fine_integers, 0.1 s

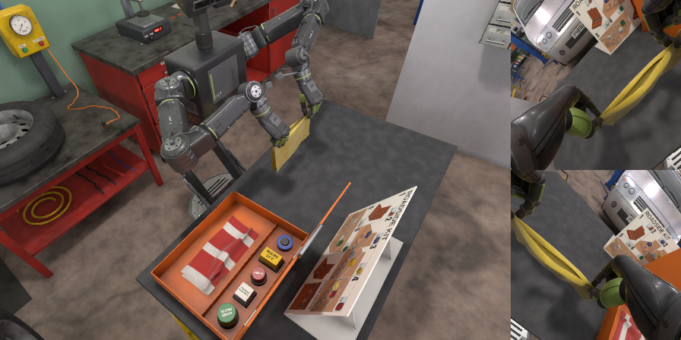R 421 -100 189, -9 -2 -100, 98 18 -9, 0, tips 16 38 123, 17 54 124, 6 45 62, -10 43 56, -22 42 51. L 421 108 189, -9 2 -100, -97 21 9, 0, tips 16 -39 123, 16 -55 124, 6 -45 63, -10 -43 56, -22 -42 51. Base. Camera 884 -772 932, -44 52 -73, 79 60 -5
42084,-9975,18924,-19775,-23645,1081,0,1573,3833,12322,1665,5353,12389,646,4500,6234,-1022,4313,5598,-2188,4167,5078,42068,10823,18937,19383,-24008,-1059,0,1585,-3947,12277,1639,-5515,12371,648,-4506,6302,-982,-4268,5597,-2191,-4153,5109,0,0,0

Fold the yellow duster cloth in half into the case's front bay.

39750,-10322,21238,-19626,-23252,1732,48,1593,4732,12015,1796,4565,12087,643,4431,6318,-1063,4250,5580,-2138,4147,5102,39556,10423,21281,19398,-23459,-1831,0,1620,-4781,11988,1752,-4740,12085,643,-4518,6311,-992,-4291,5587,-2156,-4154,5103,0,-14,0
